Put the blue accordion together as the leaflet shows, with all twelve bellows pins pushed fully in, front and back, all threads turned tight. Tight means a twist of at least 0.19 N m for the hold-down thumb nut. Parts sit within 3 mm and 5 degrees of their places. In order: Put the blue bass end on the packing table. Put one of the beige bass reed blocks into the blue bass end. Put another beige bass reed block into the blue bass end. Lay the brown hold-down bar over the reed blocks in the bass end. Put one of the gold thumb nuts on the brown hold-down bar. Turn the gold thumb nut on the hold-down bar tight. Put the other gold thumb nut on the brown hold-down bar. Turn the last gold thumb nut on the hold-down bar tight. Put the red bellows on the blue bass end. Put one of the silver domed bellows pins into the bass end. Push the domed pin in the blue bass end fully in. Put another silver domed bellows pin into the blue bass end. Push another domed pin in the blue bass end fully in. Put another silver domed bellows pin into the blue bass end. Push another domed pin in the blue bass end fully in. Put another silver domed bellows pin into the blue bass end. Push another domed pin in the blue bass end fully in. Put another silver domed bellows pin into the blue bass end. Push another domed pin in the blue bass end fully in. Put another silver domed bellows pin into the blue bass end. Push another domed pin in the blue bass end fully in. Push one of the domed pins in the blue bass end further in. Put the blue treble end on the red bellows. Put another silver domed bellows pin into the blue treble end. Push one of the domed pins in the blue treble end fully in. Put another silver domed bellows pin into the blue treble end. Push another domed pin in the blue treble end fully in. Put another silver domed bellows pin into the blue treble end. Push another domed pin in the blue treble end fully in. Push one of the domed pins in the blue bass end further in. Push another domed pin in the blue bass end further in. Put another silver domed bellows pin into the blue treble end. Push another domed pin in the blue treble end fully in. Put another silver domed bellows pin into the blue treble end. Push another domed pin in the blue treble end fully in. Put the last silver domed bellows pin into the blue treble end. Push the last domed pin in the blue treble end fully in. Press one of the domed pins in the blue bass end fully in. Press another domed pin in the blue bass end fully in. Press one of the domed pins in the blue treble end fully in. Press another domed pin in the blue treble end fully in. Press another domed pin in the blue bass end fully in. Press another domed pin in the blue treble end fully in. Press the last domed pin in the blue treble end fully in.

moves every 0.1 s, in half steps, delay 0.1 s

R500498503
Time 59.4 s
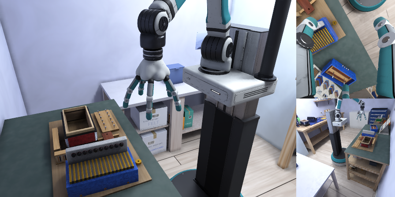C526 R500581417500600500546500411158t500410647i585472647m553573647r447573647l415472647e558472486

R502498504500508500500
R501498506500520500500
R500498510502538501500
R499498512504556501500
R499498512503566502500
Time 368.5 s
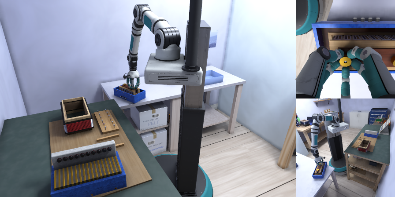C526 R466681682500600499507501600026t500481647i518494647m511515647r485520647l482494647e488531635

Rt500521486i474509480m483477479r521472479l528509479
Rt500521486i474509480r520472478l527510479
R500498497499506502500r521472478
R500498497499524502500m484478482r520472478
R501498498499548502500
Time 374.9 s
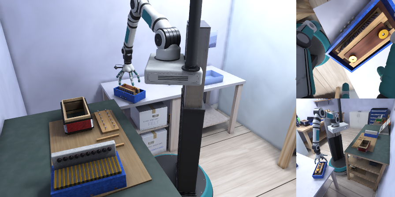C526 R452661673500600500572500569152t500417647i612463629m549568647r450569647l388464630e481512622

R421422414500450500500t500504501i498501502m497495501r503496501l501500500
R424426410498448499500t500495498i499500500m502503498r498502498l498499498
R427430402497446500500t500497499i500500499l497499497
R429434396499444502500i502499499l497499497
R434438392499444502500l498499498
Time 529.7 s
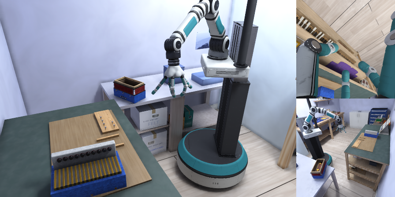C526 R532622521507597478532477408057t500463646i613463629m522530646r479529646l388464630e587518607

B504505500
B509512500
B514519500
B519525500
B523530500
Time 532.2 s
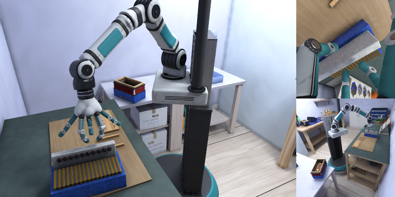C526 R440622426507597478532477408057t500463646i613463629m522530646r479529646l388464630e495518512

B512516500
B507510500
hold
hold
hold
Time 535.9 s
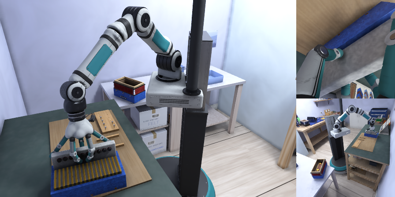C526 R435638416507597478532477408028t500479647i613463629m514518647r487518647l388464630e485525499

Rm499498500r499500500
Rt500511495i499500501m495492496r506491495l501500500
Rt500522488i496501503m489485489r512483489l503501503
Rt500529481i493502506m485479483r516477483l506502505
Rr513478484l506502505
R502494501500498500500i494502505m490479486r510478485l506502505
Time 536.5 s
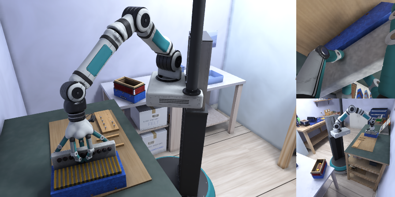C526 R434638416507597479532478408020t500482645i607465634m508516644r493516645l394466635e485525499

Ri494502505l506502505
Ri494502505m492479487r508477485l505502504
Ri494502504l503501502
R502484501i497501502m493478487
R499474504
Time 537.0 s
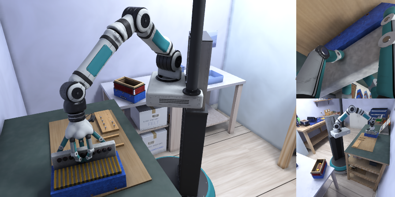C526 R435638416507598480532478408020t500481645i599468641m508516645r493516645l401468641e485525499

R492458519497502500500i498501501r507477485
R479450539497504500500
R464452568497508500500i497501502m493477486r506476485
R453454594500510500500t500527482i496501502m494477486
R451460607500510500500
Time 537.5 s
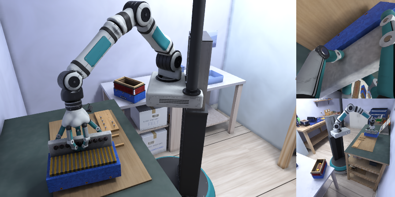C526 R427629429505598480528479406020t500481645i596469642m508516645r493516645l403469642e485518508

R454466610500510500500
R459474613500512500500i498501501m495477486r505476485
R462474615500512500500
R465474618500512500500t500527481i497501501
R470476618500512500500m495477486r504476485
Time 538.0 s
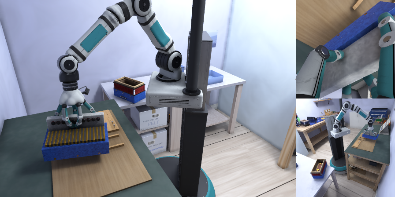C526 R417624456502598481519481404020t500481645i592470644m509516645r493516645l403469642e486511520

R474478619500512500500
R477480619500512500500i499501501m496477487r503475486
R481480619500514500500
R485482622501514498500
R486484623501514498500
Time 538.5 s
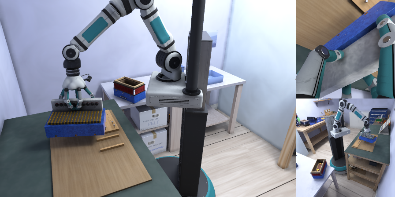C526 R410620491499598483507483402020t500481645i590471645m509516645r492516645l403469642e490504536

R489486622500514500500
R492486622500514500500m498477487r502475486
R495488621501512498500
R496488623501514498500
R499490622500514500500
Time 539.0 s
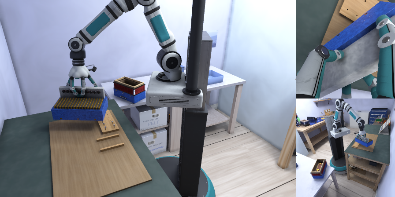C526 R408619520498599484495484401020t500481645i589471645m509516645r492516645l403469642e493502545

R501490623500514500500r501475487
R501490623500514500500
R504490623498516499500m499477488r500475487
R506492622498516499500
R506492622501514498500
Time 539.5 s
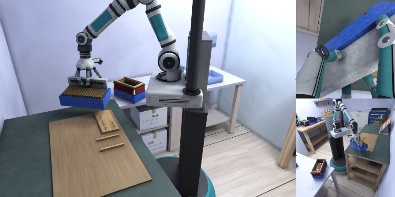C526 R408619553496599486482485403020t500481645i589471645m509516645r492516646l403469642e496501553

R506494622501514498500
R509494622498514499500
R511494623498514499500m500477488r499475487
R514494622498514499500
R516496622500514500500
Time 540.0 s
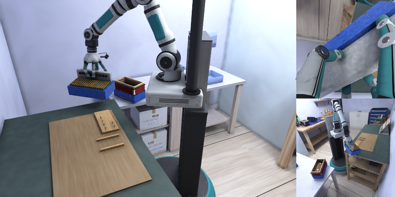C526 R410619585496599487469486406020t500481645i589471645m509515645r492516646l403469642e494502562

R519498622500514500500
R520498620498512499500m501477488r498474487
R523500619498512499500
R527502617497512500500
R530502617497512500500
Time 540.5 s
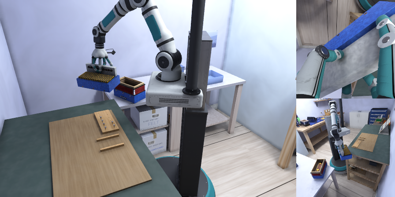C526 R416621620495599488457487411020t500481645i589471645m510515645r492515646l403469642e491507577

R534504615499512502500t501528480r497475487
R538506615500512500500
R542508613498512499500
R546508611497512500500t501528480m502477488r496474487
R548510608499510502500
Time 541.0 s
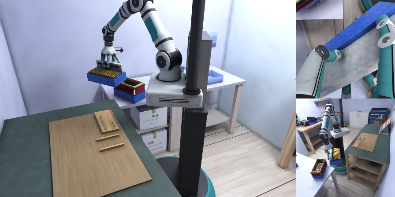C526 R427625651494599488447486416020t500481645i589471645m510515645r492515645l403469642e490514592

R555512605499510502500
R559516601497510500500
R561518600497510500500
R565518598500510500500t501528480m503477489r495475488
R570520594500510500500
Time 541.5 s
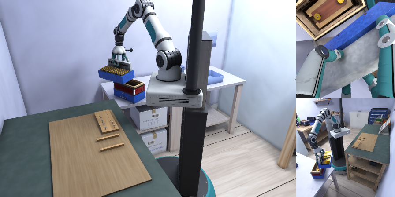C526 R442632679493599488440486421020t500481645i589471645m510515645r491515646l403468642e493524607

R572522588499510502500
R567526575499508502500
R559530559499506502500
R537526534
R516518512499502502500
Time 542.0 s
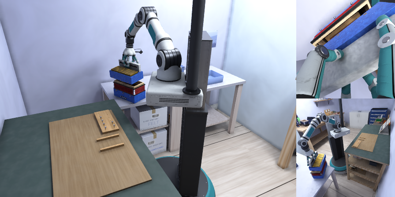C526 R458641697492599488435486425020t500480645i589471645m510515645r491515646l403468642e498535619

R503504500
hold
Rt501529480m504477489r494475488
hold
R501490498496500502500
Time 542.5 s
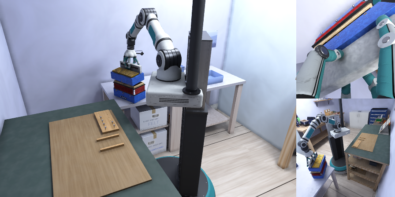C526 R458643698492599489435486426020t500480645i589471645m510515645r491514646l403468642e498535620

hold
R504492498
R508496499
R511498498
R511498498496500502500
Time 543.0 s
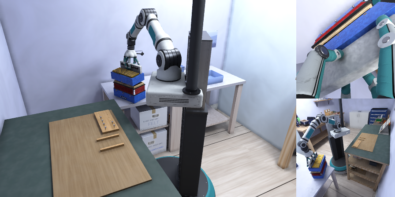C526 R459644698492599488435485426020t500480645i589471645m511515645r490514646l402468642e498536620

R510498500
R510498500
R508498499t501529479m505478489r494475488
R504500498
R504502498
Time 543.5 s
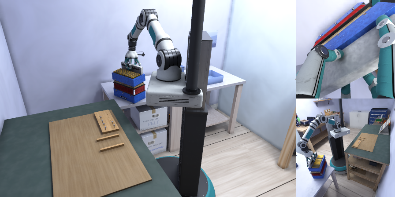C526 R461646698492599487435485426021t500480645i589471645m511514645r490514646l402468642e499537621

R502502497
R502502497
R501502498
R503500500
R502496504
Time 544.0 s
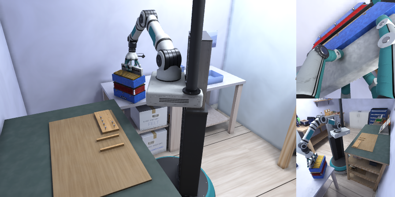C526 R461649698492599487435485426021t500480645i589471645m512514645r490514646l402468642e498538622

R501494508
R501494508t501530479m503478490r493475489
R501494506497502500500
R502494504494500501500
R504496505492500504500
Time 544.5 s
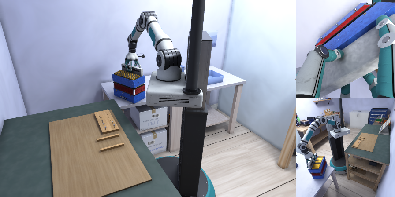C526 R461650700492599486434484426022t500480646i589471645m512514646r488514646l402468641e498541624

R505500503492500504500t501530478r496475487
R504502501492500504500t501530478
R503502500494500505500t501530478
R504502498494500505500t501530479m502478489
R504502498
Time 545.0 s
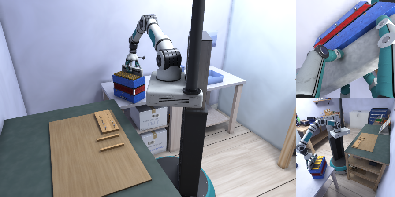C526 R461653701489598481435479427022t500480646i589471645m512514646r488514646l402468641e499545626

R504502498
R502500497
Rt501530479r497476488
R502498497
hold
hold
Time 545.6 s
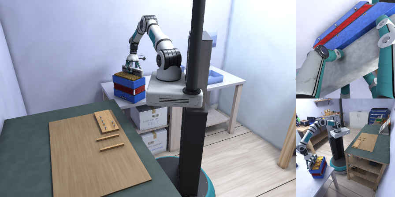C526 R461654701489597481435478427022t500480646i589471645m512514646r488514646l402468641e499547627

R501490498
hold
Rt501530479m501479489r498476488
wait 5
R502498497500500500500t501522486m500485493r499483492l499500499
Rt500507497m500495498r500495498l499500500
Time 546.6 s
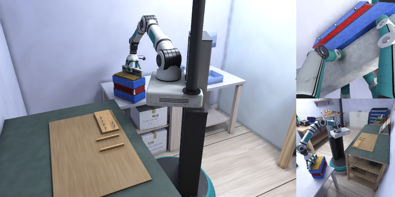C526 R461654701489598481435479427022t500480646i589471645m512514646r488514646l402468642e499546627

Rt500499500m501500500r499500500
Rm501501500r499501500
Rt500500499
Rt500500499m501500500r499500500l501500501
Rt500497500m502502500r498502500l500500501
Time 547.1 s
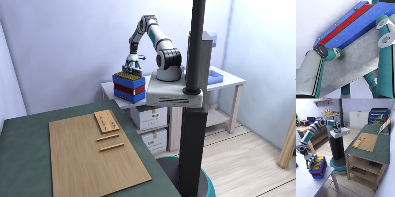C526 R461654701489598481435478427026t500477646i589471645m513517646r488516647l402468641e499547627

Rt500492500i509497495m506507500r494508500l495498496
Rt500487501i513495492m509511500r492511500l492497494
Rt500492500i513495492m506509500r494509500l488496491
Rt500497500i512496491m503505500r497505500
R501496498t500501500i511496491l495498495
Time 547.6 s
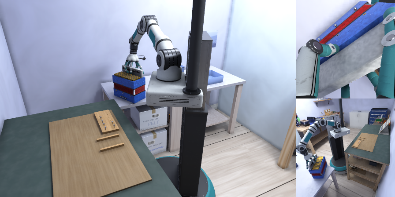C526 R462654701489597480435478427050t500466646i603466637m520526646r480526646l393465635e499547627

Ri509497492l496499497
R503492500i506498495l496499497
R504484501l493498493
R505468503l496499497
R507454507l497499497
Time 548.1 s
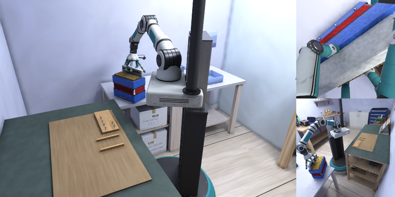C526 R462651701489597480435478427050t500467646i612463629m520527646r480527646l389464630e499546627

R509448509m499500500
R509450509m499499500
R505460506
R503472502
R503486500
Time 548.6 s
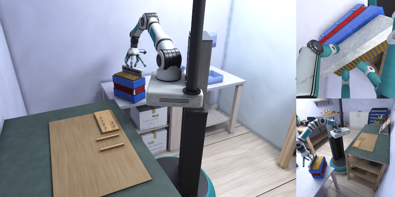C526 R463640704489597481435478427050t500467646i612463630m519527646r480527647l387464629e500543625

R501494498
hold
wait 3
R501498496
R502498494
hold
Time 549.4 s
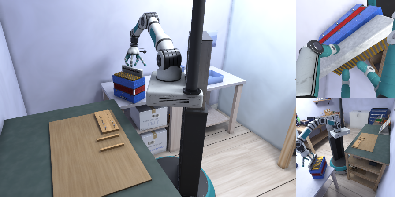C526 R463640703489597480435478427050t500467646i612463630m519527646r480527647l387464629e501542625

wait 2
Rt500497501i499500501m502502501r499502501l501500501
Rt500483505i493502506m510513504r491513504l507502506
Rt500465505i483506512m522530504r479529504l517505512
Rt500454501i477508515m529540500r471539500l523508515
Rt500462496i480507512m525534496r475534496l521507512
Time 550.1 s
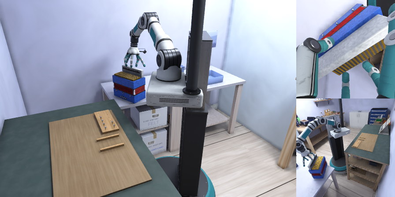C526 R463640703489597480435478427113t500435652i598468640m538552652r463552652l401468640e501542625

Rt500476495m515521495
Rt500487496i494502503
hold
hold
Rt500501500
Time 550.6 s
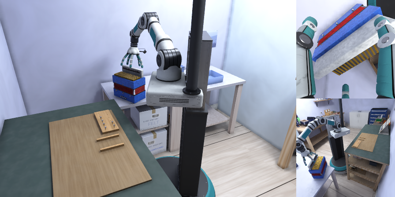C526 R463640703489597480435478427158t500409646i586472647m553572647r447572647l414472646e501542625

R501486488t500508500i496501500m498497500r502497500l504501500
R500466473501502498500t500511500i493502500m496494500r504494500l507502500
R499440446502506497500t500512500i491503500m494492500r506492500l509503500
R500418417501508496500t500510500i490503500m494492500r506492500l510503500
R500408392501506496500t500507500i490503500m494492500r506492500l510503500
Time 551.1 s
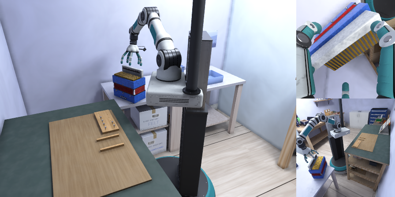C526 R463629693490598482432480429141t500423647i576475647m547564647r453564647l424475647e502528616

R499412377502504494500t500505500i490503500m494492500r506491500l510503500
R499426364502504494500t500504500i490503500m494491500r507491500l511504500
R495442354500504493500t500505500i490503500m494491500r507491500l511504500
R493458351502502494500t500506500i490503500m494491500r507491500l511504500
R491472347502498494500t500507500i490503500m493491500r507491500l511503500
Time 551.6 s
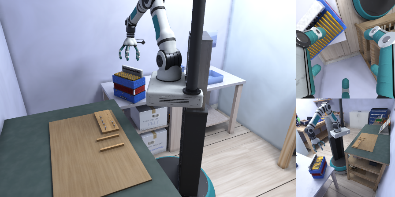C526 R461612657494599485429486431114t500431647i561480647m538552647r463551647l440481647e507505586

R488486344502496494500t500508500i490504500m493491500r507491500l511503500
R485500345502494494500t500508500i489504500m493491500r507491500l511503500
R483512348502490497500t500509500i489504500m493491500r507490500l511504500
R480520348502486497500t500509500i489504500m493491500r507490500l511504500
R473528351502482497500t500509500i489504500m493490500r507490500l512504500
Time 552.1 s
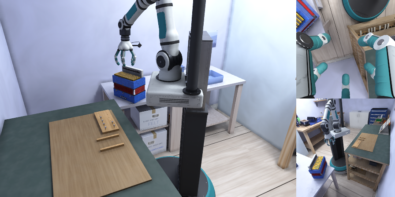C526 R457612617500599489433492426084t500444647i546485647m528539647r473537647l456486647e516497561

R467534354504478498500t500510500i489504500m493490500r507490500l512504500
R462538357506476499500t500510500i488503500m493490500r507490500l512504500
R456540358504472501500t500511500i488503500m493490500r507490500l511504500
R452542360503470500500t500511500i488504500m493490500r507490500l511504500
R449542361502470501500t500511500i488504500m493490500r507490500l512504500
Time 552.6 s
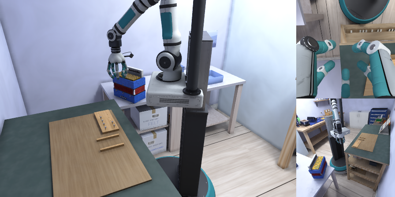C526 R447622583503600495450497414053t500458647i531490647m519526647r482525647l471491647e519496554

R449544361502468504500t500511500i488504499m493490499r507490499l512504499
R452542360502468504500t500511500i493502499m496494499r504495499l506502499
R458542359500468503500t500512500i493502499m496495499r504495499l506502499
R464544357499468504500t500512500i495502500m497496500
R473546355499470504500t500507500i499501500m499499500r501499500l501500500
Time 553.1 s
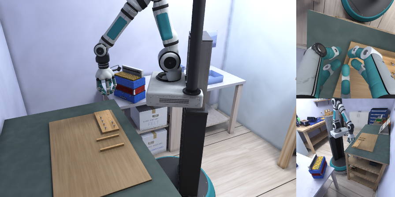C526 R434634542502600500479501402022t500477647i517494647m511515647r490514647l483495646e503499549

R482546357498470503500t500507496i488504494m493490494r507490494l511503494
R488542371498474503500t500501500i499500500m499499500r500499500l501500500
R496532402498480503500t500501500i499500500m499499500r500499500l501500500
R501520440496488502500t500508497i491503495m494492495r505492495l508503495
R504508473497494500500t500518490i478507485m486482485r513482485l521507485
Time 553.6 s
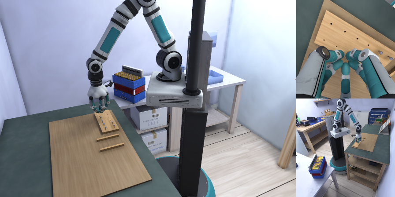C526 R431644513501600501500501400011t500483645i512496645m507510645r493510645l488496645e492504538

R502502494t500500501i503499502m502503502r498503502l497499502
Rt500497501i503500501m501502501r499502501l497500502
Rt500496502i508499503m504505503r496506503l492499504
Rt500499501i505499502l495499502
hold
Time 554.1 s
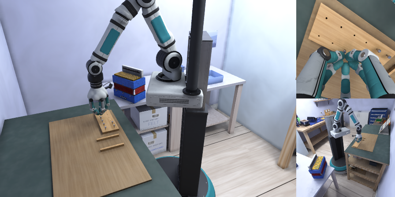C526 R431645512500600500500500400014t500484646i514496646m509512646r491512646l486495646e491504537

R500498503i501500501l499500501
R501498506
hold
hold
hold
R503512502
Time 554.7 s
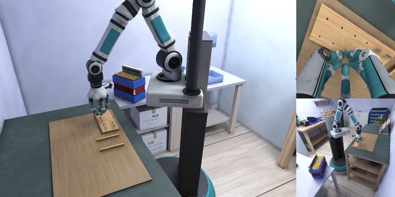C526 R431645513500600500500500400016t500484646i515495647m509512646r490513646l485495647e491504538

R504526505
R504532505
R503526502
R503516502
R502508501
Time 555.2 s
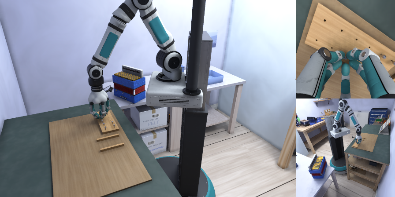C526 R431651513501600500500500400016t500484646i515495647m509512646r490513646l485495647e486506536

hold
R502500501
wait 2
Rt500501500i498500500m499499500r501499500l502500500
R503498502t500505500i495501500m497497500r503497500l505501500
hold
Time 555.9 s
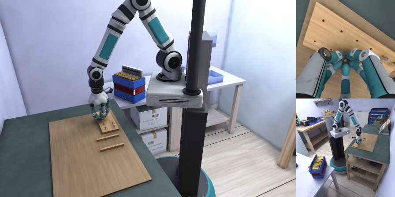C526 R431652513500600500500500400014t500485646i514495647m509512646r491513646l486495647e486507536

R502498504t500505500i495502500m497496500r503496500l505502500
Rt500505500i495502500m497496500r503496500l506502500
Rt500505500i494502500m497495500r503496500l506502500
Ri492502502m499498500r503495500l507502502
Rt500503498i494502496m497495496r503495497l507502496
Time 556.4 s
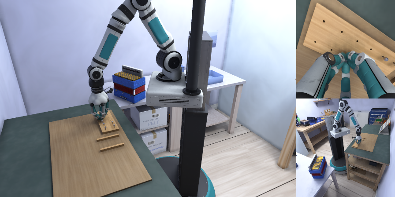C526 R431652513500600500500500400005t500490648i510497650m506509648r493509648l490497650e486506536

Rt500507495i488504490m493490492r506491493l513504490
Rt500511492i482506484m490486488r510486488l519506483
Rm490487490r509487489l518506485
Rt500510494i484506488m491488491r509488491l518506487
Rl517506488
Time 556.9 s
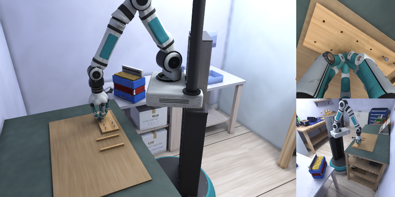C526 R431652513500600500500500400003t500491646i508497647m505508646r494508646l491497647e486507536

hold
hold
R502486501
R502474501
R502454501
